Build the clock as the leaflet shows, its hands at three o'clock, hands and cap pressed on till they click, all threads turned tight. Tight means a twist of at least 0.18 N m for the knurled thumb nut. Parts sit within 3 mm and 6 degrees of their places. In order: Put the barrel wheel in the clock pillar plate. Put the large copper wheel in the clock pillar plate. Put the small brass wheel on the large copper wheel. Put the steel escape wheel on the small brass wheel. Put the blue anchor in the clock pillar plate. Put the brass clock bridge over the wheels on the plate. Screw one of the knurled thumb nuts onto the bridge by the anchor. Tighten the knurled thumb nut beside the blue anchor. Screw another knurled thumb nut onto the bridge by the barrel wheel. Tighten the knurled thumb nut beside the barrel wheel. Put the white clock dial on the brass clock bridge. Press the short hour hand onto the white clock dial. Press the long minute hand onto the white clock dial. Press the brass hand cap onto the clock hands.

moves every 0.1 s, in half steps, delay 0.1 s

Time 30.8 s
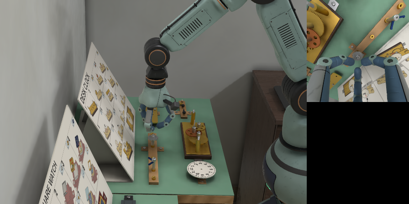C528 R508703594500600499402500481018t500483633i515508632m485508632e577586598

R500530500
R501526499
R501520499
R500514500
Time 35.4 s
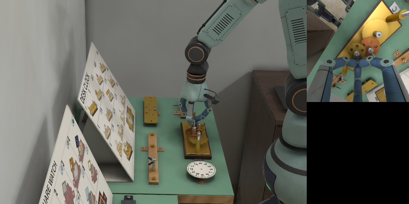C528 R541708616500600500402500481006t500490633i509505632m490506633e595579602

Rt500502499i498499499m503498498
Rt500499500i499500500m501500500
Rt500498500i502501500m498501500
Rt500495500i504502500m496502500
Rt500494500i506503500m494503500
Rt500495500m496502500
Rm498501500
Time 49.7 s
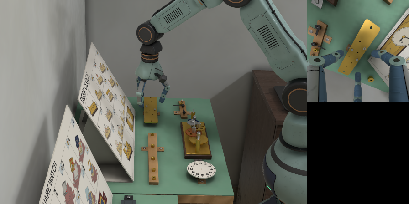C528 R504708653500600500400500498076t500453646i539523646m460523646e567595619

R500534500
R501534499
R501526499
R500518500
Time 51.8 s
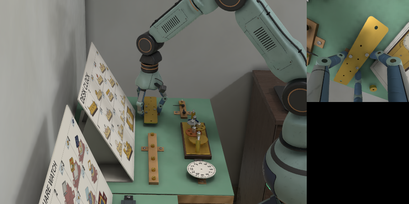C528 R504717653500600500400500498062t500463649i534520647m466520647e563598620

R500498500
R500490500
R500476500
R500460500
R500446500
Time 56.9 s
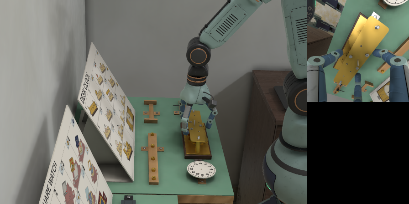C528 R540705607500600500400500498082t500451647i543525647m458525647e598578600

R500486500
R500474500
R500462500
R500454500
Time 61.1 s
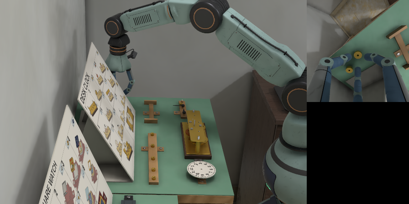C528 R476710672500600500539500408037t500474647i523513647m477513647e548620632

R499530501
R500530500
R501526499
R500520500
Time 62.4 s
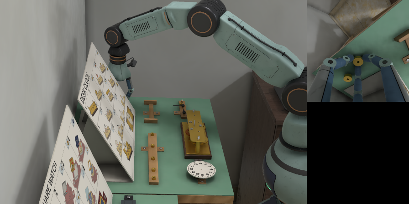C528 R476718672500600500539500408026t500480647i518511647m482511647e547624633

Rt500501500i500499500m505497500
Rt500505497i494496497m506496497
Rt500512494i485491492m513492492
R500498500t500514493i482490490m515491491
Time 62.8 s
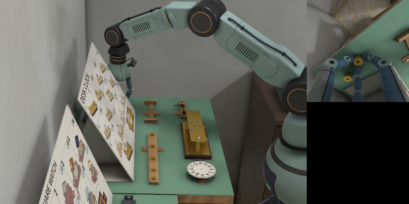C528 R476718672500600500539500408022t500482647i518510647m484509647e547624633

R500488500i483491491
R500476500
R500460500
R500444500
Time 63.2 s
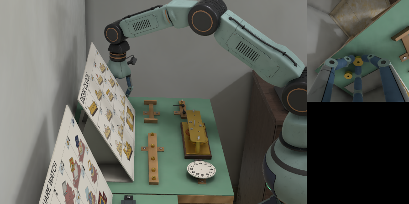C528 R476715672500600500539500408020t500483646i517510647m485509646e547623633

R506430500
R513422501
R531428501
R554446500
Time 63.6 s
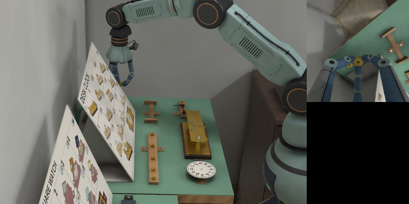C528 R478699672500600500539500408020t500483646i517510647m485509646e551616631

R578464500
R592478499t500513494i483490490m515490491
R598488486500496500500t500515493i481489489m517489490
R600490469500490500500t500517492i479488487m519488488
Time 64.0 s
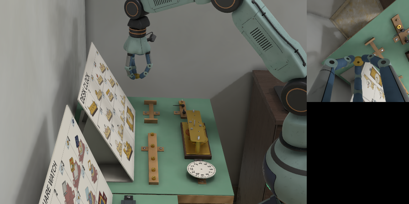C528 R495693672499600500539500408020t500483646i516509647m485509646e562602628

R595492448500486497500t500517491i478488486m520487487
R584496433500482497500
R575500422500480497500i478488487
R572500417499480499500
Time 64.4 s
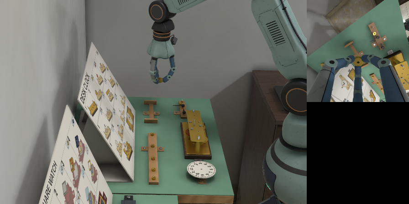C528 R515691660499600500550501413019t500483646i516509646m485509646e577588618

R572500417499480499500
R572500417499480499500
R569500417499480499500
R565500421499480499500
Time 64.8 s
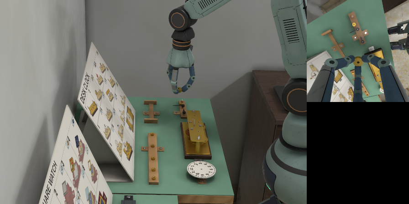C528 R531691642499600500562500422019t500483646i516509646m485509646e592580607

R552504439499480499500
R539510454499480499500
R521522473499484499500
R509528490500488500500
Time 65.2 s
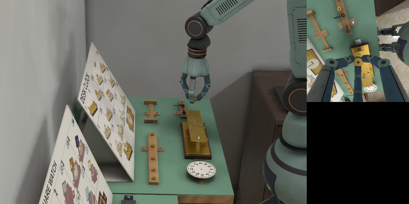C528 R542693629500600500573500432019t500483646i516509646m485509646e603577600

R501518499500492500500
R500506500
hold
R500500500
hold
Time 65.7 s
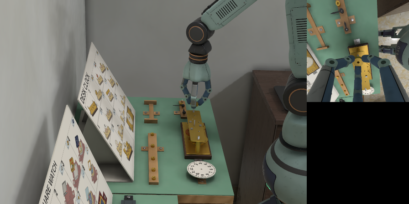C528 R542696628500600500576500435019t500483646i516509646m485509646e602577601

R500506500500498500500
R499512499500496500500
R497516500
R499516501500498500500
R500516500
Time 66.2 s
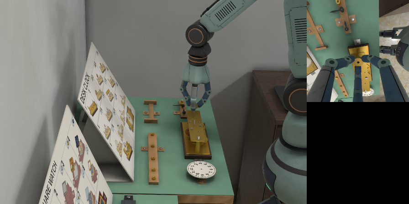C528 R542699628500600500577500437019t500483646i516509646m485509646e600577601

R501514499
R500508500
hold
hold
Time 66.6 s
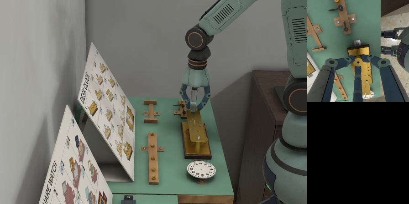C528 R542701629500600500578500437019t500483646i516509646m485509646e599578602

R500502500500550500500
R500502500500600500500
R500502500500618500500
R499502499500622500500
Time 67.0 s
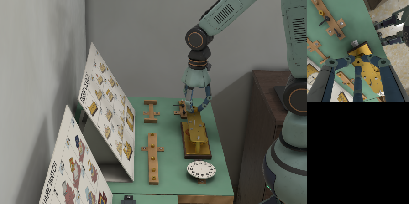C528 R542701629500600500541500409019t500483646i516509646m485509646e599578602

R499502499499622499500
R499502499499620499500
R499502499500622500500
R499500499500620500500
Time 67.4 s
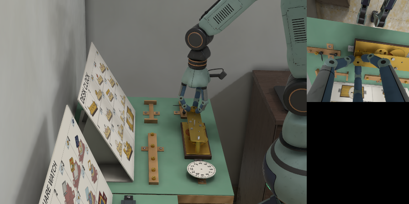C528 R542701629500600500454500411019t500483646i517508646m486509646e598578602

R499500499500622500500
R499502499500620500500
R499502499500622500500
R499500499500620500500
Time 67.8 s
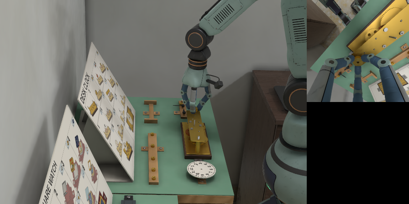C528 R542701629500600500402500481019t500482646i516508646m485509646e598578602

R499500499500620500500
R499502499500620500500
R499500499499622501500
R496500499499620501500
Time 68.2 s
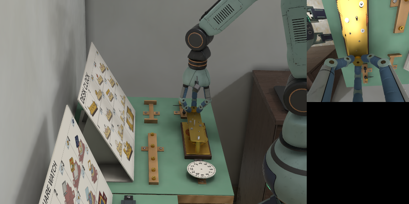C528 R542701629500600500424500565019t500482646i516508646m485509646e598578602

R496500499500620500500
R497500500500622500500
R497500500500622500500
R497500500500622500500
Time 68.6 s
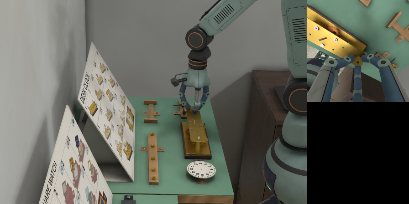C528 R542701628500600500503500600019t500483646i516509646m485508646e598578602

R497500500500620500500
R497500500500620500500
R497500500500622500500
R497500500500622500500
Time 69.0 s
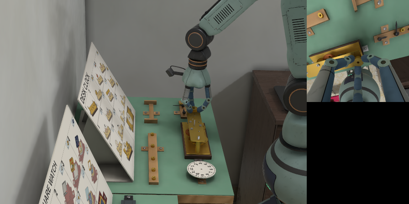C528 R542701628500600499580500560019t500483646i516509646m485509646e598578602

R497500500501620499500
R497500500501612499500
R499500501500570500500t501517492i478490487m519486487
hold
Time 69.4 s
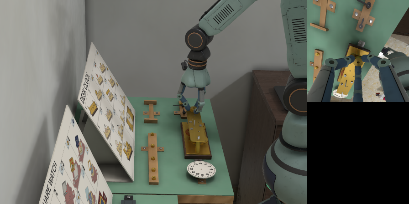C528 R542702628500600500598500481019t500483646i516509646m485509646e598578602

R500500500500504500500
Rt501512495i485492492m514490492
Rt501512495
Rt501509496i488494494m510493494
R500500500500496500500t500503498i496498498m504497498
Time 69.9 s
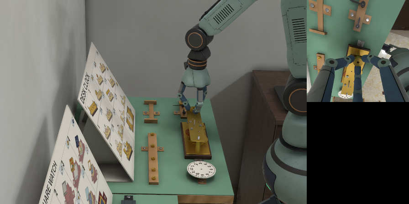C528 R542701628500600500597500476020t500482647i516510646m484508646e598578602

R500500500500484500500t500499500i500501500m499500500
R500500500500446500500t500497500i502501500m498501500
R500500500500404500500t500496500i504502500m496502500
R500502500500384500500t500493500i506502500m495504500
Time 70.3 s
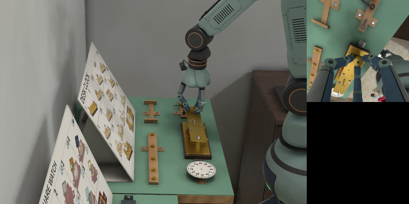C528 R542701628500600500600500505025t500480647i518511647m482509647e598578602

R500502500500382500500t500495500
R500500500499380501500i502501500m498502500
R500500500499382501500
R500500500500380500500
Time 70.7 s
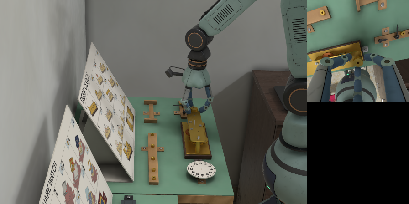C528 R542702628500600500559500581035t500474647i522513647m478512647e598578602

R500500500500382500500
R500500500500382500500
R500500500500380500500
R500500500500380500500
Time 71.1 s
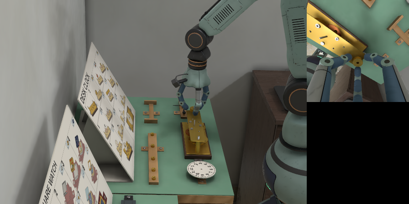C528 R542702628500600500474500597035t500474647i522513647m478512646e598578602

R500500500499382501500
R500500500499384501500
R500500500500382500500
R500500500500382500500
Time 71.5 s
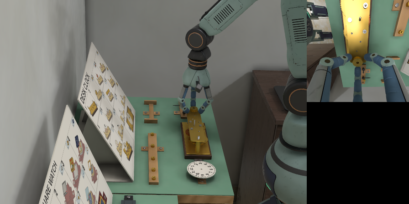C528 R542702628500600500408500540035t500474647i522513647m478512646e598578602

R500500500500382500500
R500500500500382500500
R500500500500380500500
R500500500501382501500
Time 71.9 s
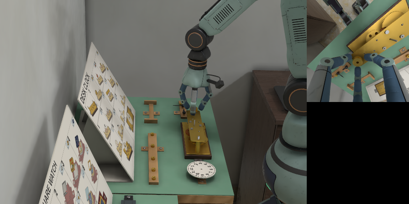C528 R542702628500600500412500453035t500474647i522513647m478512646e598578602

R500500500501382501500
R500500500500382500500
R500500500500382500500
R500500500500384500500
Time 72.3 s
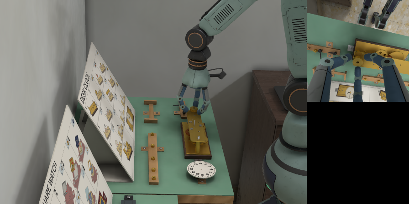C528 R542702628500600500481500402035t500474647i522513647m478512646e598578602

R500500500500382500500
R500500500500380500500
R500500500500390500500
R500504500500430500500
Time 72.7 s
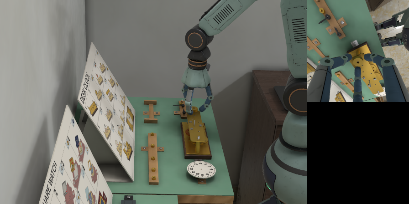C528 R542702628500600500563500422035t500474647i522513647m478512646e598578602

R500506500500474500500
R500504500
R500502500
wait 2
R500500500t500505500i496497500m504498500
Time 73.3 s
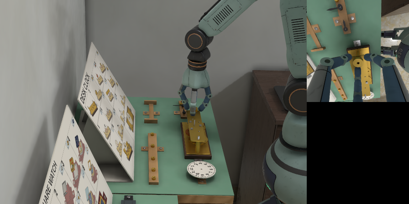C528 R542702628500600500578500437035t500474647i522513647m478512646e598578602

R501496501
Rt500505500i500499500
R500498500500508500500t500505500m504498500
R500500500500550500500t500505500i502501500
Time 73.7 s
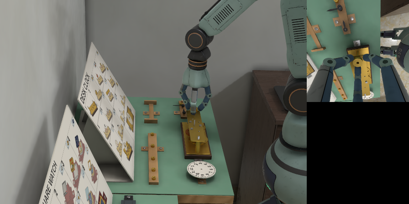C528 R542702629500600500577500437027t500480647i520511647m482511646e598578602

R500500500500594500500t500501500m504498500
R500500500500614500500t500502499i498499499m501499499
R500500500500618500500t500508496i490494496m508494496
R500500500500618500500t500515493i482490492m516490491
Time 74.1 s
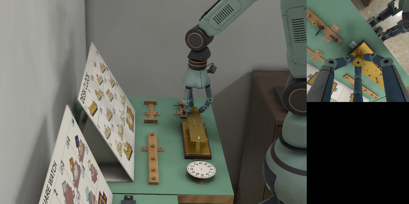C528 R542702629500600500519500402025t500481647i521511646m484510646e598578602

R501500499500618500500t500518491i480489489m520488488
R501500499500620500500
R501500499499622499500m518488488
R501500499499620499500
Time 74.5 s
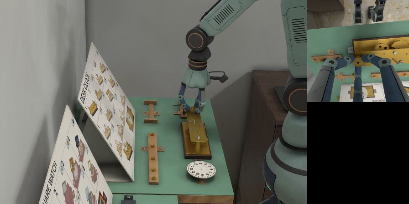C528 R542702629500600500435500424019t500483646i516509645m485509646e598578602

R500498500500618500500
R500498497500618500500
R499500499500620500500
R499498499499622499500
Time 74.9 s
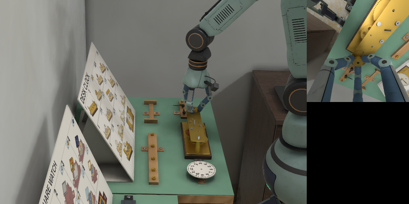C528 R542702629500600500400500502019t500483646i516509645m485509646e598578602

R499498499500622500500
R499500499500620500500
R499498499500620500500
R497498500500618500500
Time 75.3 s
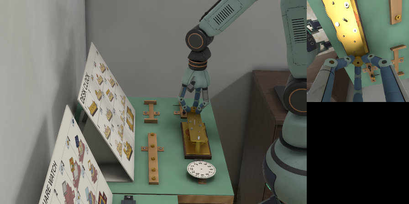C528 R542702629500600500440500580019t500483646i516509645m485509645e598578602

R497498500500618500500i484490490m518488488
R497498500500620500500
R497498500501620501500
R497498500501618501500
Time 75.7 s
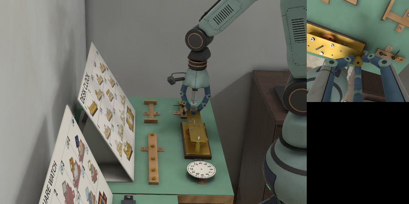C528 R542702628501600500526500597019t500483646i516509645m485509645e598578602

R499498501500618500500
R499498501500622500500
R499498501500620500500
R499498501500620500500i484489490m517487488
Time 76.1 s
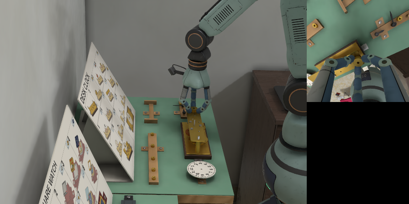C528 R542702628500600500592500540019t500483646i516509645m485509645e598578602

R499498501500610500500
R499498501500568500500
hold
R500498500501504499500
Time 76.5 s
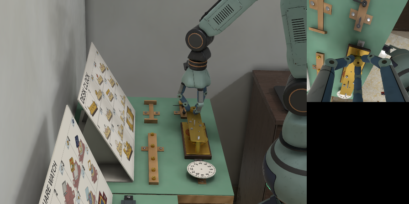C528 R542702628500600499597500477019t500483646i516509645m485508646e598578602

hold
Rt500515493i487491493m514489491
Rt500512494i490493494m511490493
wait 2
R501496501
hold
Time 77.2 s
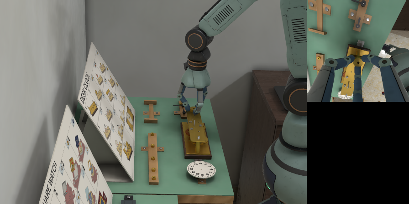C528 R542702628500600500597500477020t500482646i517509645m485508646e598578602

Rt500514494i489492494m512490493
Rt500515493i487491493m514488491
Rt500517491i485489491m516487489
R500496500500498500500t500509496i492495496m509493495
R500496500500494500500t500499500i501500500m500501500
R501496501500468500500t500498500i502501500m498501500
R501498501500424500500t500496500i504502500m497502500
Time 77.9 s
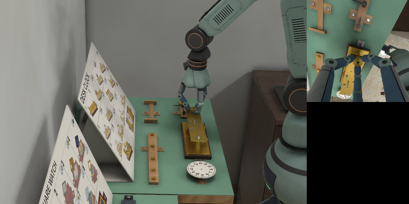C528 R542702628500600500598500482022t500481647i517510645m483509646e598578602

R500500500500392500500t500494500i505503501m495503500
R500500500499382501500t500494500m495504500
R500500500499382501500t500496500i502501501
R500500500500382500500t500499500m499501501
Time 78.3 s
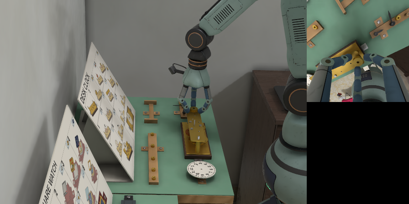C528 R542701629500600500582500557034t500474647i522512646m478512646e598578602

R500500500500382500500
R500500500500382500500i500501500
R500500500500382500500
R500500500500382500500
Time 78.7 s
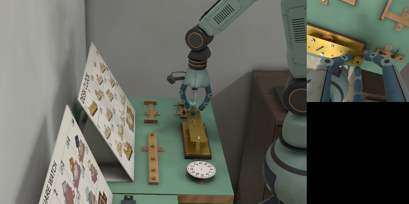C528 R542702628500600500506500600035t500474647i522513646m478512647e598578602

R500500500499384501500
R500500500499380501500
R500500500500382500500
R500500500500384500500
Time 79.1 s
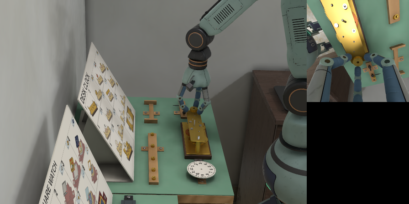C528 R542701629500600500426500567035t500474647i522513646m478512647e599578602

R500500500500382500500
R500500500500380500500
R500500500500384500500
R500500500500382500500
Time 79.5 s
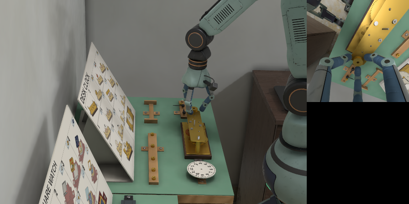C528 R542701628500600500401500485035t500474647i522513646m478512647e598578602

R500500500500384500500
R500500500500380500500
R500500500500380500500
R500500500499382501500
